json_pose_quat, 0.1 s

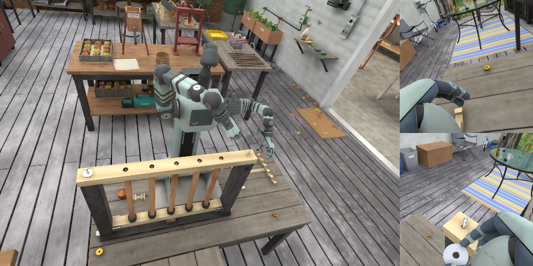R 468 33 1201, -28 54 -80, 96 23 -18, 16, tips 14 19 105, 13 57 105, 5 36 58, -8 35 52. L 302 403 820, 21 -45 -87, -91 -42 0, 74, tips 13 4 105, 20 -82 105, 5 -83 105, -8 -34 56. Base. Camera 1052 -386 1814, -67 29 -68, 26 95 15
{"right": {"position": [0.468, 0.033, 1.201], "rotation": [0.295, -0.610, -0.726, -0.123], "gripper": 0.016, "thumb": [0.014, 0.019, 0.105], "index": [0.013, 0.057, 0.105], "middle": [0.005, 0.036, 0.058], "ring": [-0.008, 0.035, 0.052]}, "left": {"position": [0.302, 0.403, 0.820], "rotation": [0.140, 0.816, -0.518, 0.216], "gripper": 0.074, "thumb": [0.013, 0.004, 0.105], "index": [0.020, -0.082, 0.105], "middle": [0.005, -0.083, 0.105], "ring": [-0.008, -0.034, 0.056]}, "base": [0.000, 0.000, 0.000]}

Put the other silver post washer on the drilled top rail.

{"right": {"position": [0.475, 0.056, 1.204], "rotation": [0.243, -0.671, -0.683, -0.154], "gripper": 0.001, "thumb": [0.014, 0.023, 0.104], "index": [0.013, 0.054, 0.104], "middle": [0.005, 0.037, 0.058]}, "left": {"position": [0.302, 0.403, 0.821], "thumb": [0.012, 0.004, 0.104]}}
